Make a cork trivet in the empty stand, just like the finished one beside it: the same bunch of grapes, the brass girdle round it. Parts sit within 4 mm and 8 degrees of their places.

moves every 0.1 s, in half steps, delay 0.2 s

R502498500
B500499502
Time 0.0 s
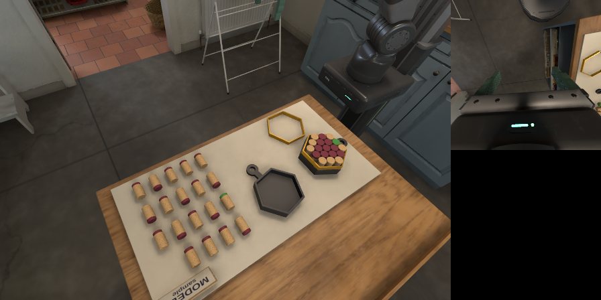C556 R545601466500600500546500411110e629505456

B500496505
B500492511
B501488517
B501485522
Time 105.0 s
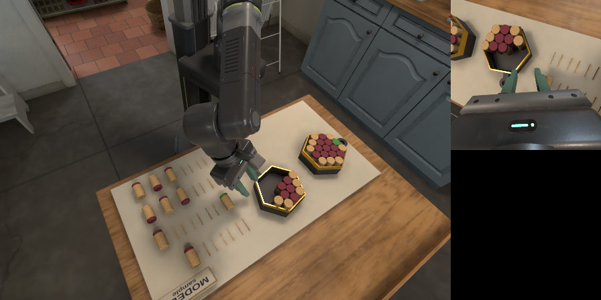C556 R522638316538592490443515419037e516528395

R444506493520512527500
R446506496519512527500
R446508496519512527500
R446508496520512527500
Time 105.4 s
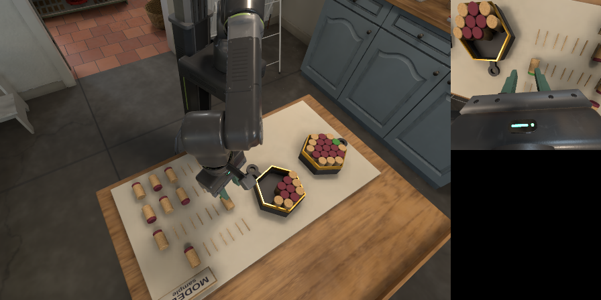C556 R510640314518598503433514427037e516533390

R446508494520512527500
R446508496520512527500
R446508496520512527500
R448510496520512527500
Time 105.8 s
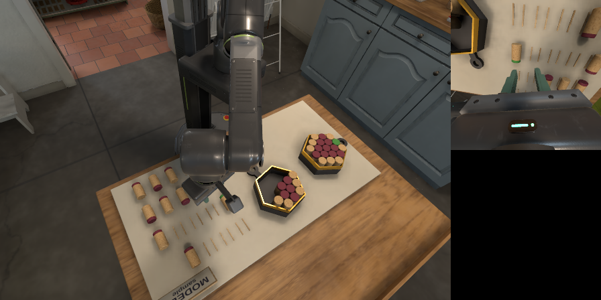C556 R499641312501599515425511435037e516541382

R450510495520512527500
R458510497520512527500
R467508499519512527500
R484504500511508517500
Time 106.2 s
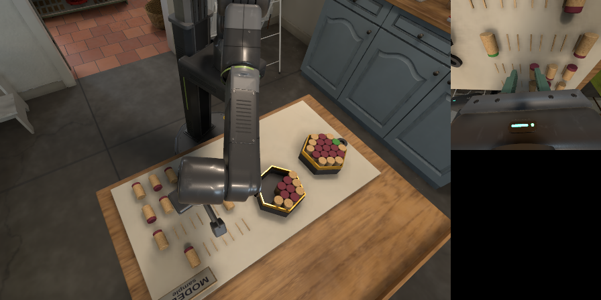C556 R488644310483593532418505443037e515553374

hold
hold
hold
R502520502513498507500
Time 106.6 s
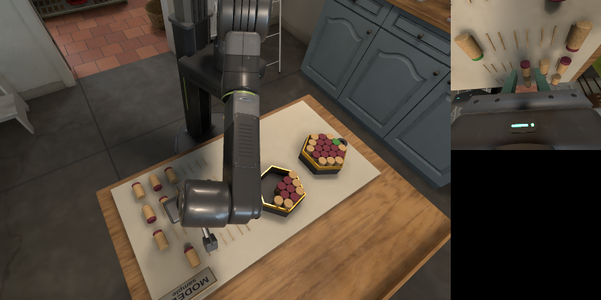C556 R485645310476589539415500448037e516557371

R500540502524498514500
R500540500518500510500
R501524504
R501508506
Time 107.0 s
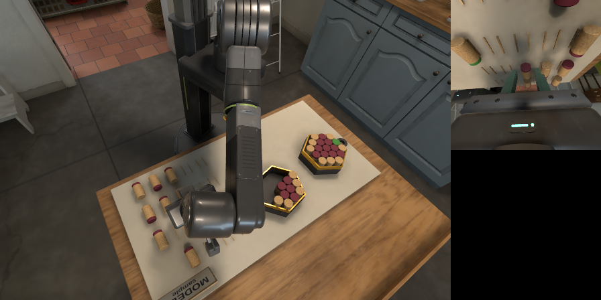C556 R485651310471583548415500447037e517568366

R499502504500500500500
hold
R500500502500500500464
hold
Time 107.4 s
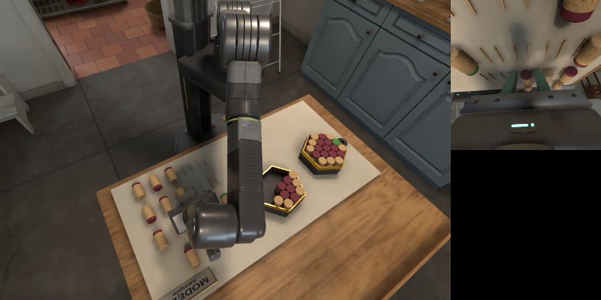C556 R485653310470582549415500447037e517569366

hold
hold
hold
hold
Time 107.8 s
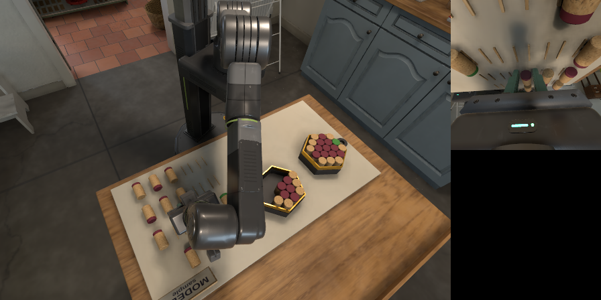C556 R485653310470582549415500447023e517569366

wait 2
R500472502492494490500
R503450505482488480500
R524448514477486474500
R545464520480486473500
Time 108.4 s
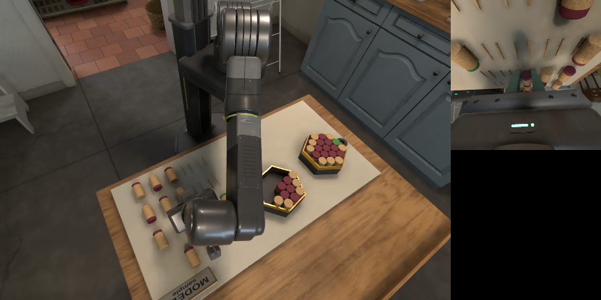C556 R486646311476588540419504442023e516561369

R552472522480486473500
R550474522480486473500
R552474522480486473500
R554474523479486475500
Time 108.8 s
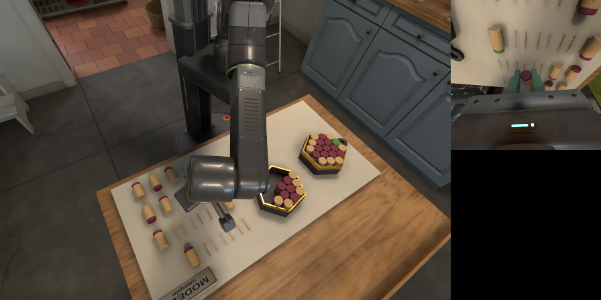C556 R496641314489596526426510434023e517543381

R554474525479486475500
R554476525481486473500
R554478525481486473500
R554478523480486473500
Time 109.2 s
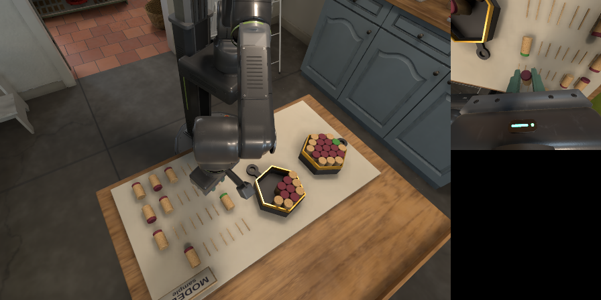C556 R508636319507599511436512424023e518531392

R554476523480486473500
R554478525480486473500
R554480525479486475500
R554480523479486475500
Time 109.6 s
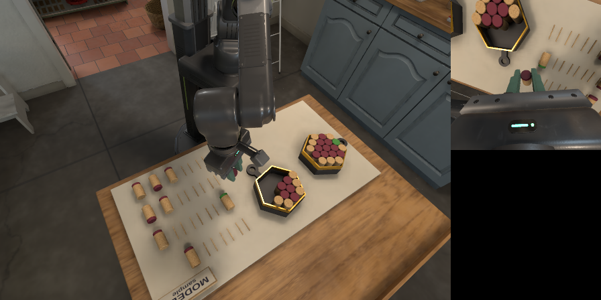C556 R520632324526596497447512416023e518523402

R554480523481486473500
R554482525481484473500
R552484524480484473500
R548486523480486473500
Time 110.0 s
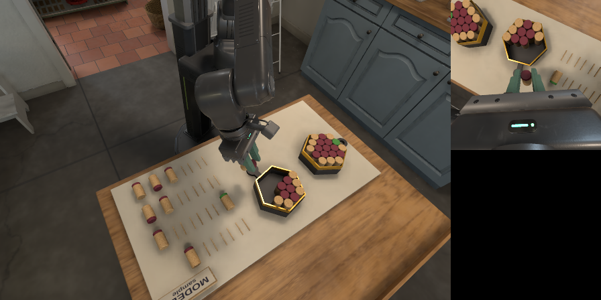C556 R532628329545588487459508409023e518518409

R541488518481486473500
R532492513483486476500
R517498508489492485500
R505498505495498493500
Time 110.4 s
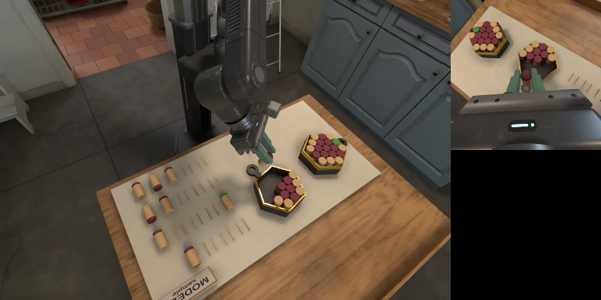C556 R541626332563575481470501405023e516516411

hold
hold
R522506493495500485500
R544512485491500469500
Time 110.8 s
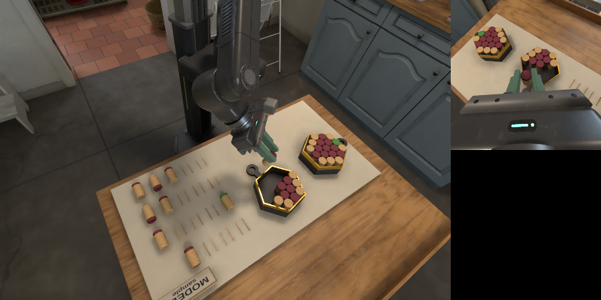C556 R541626333566573480471500404023e515517411

R542520487490500463500
R530524493490500465500
R515532497491500477500
R506540499496500491500
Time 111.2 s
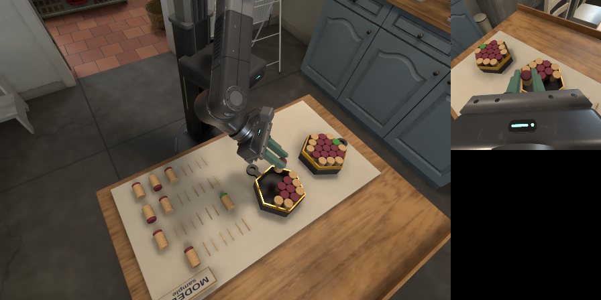C556 R550630330581553476471501404023e512523401

R505540503
R505536503
R505526503
R503514503500500500510
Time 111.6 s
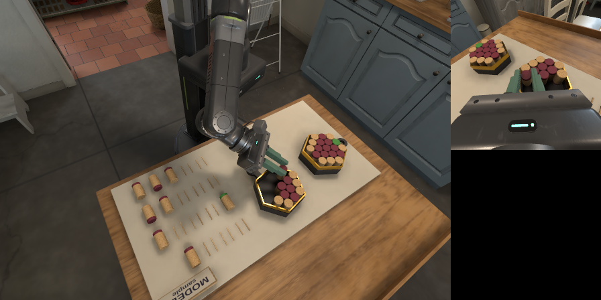C556 R551639330583549475471500404023e511529394

R502506502500500500508
hold
hold
hold
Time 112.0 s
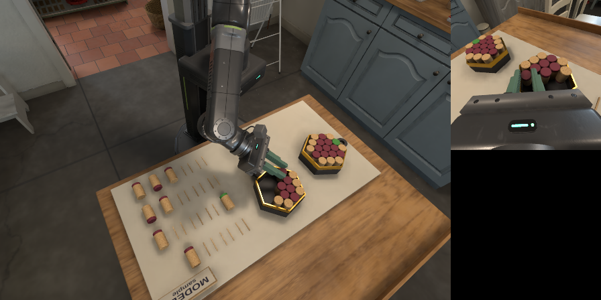C556 R551641330583549475471500404030e511531392

hold
hold
hold
R502480502489496512500
R495466497480494526506
